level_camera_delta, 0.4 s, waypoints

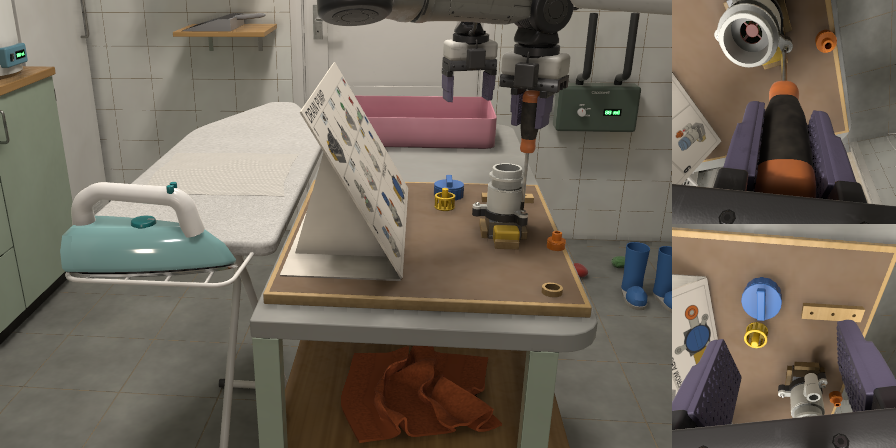R 258 305 1433, 0 100 0, 99 0 14, 70. L 312 287 1152, -1 100 0, 83 0 -56, 29. Base. Camera 523, -1 38 93, 100 1 0

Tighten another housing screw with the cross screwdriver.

R500500500 L501500500501394500471 B500500500
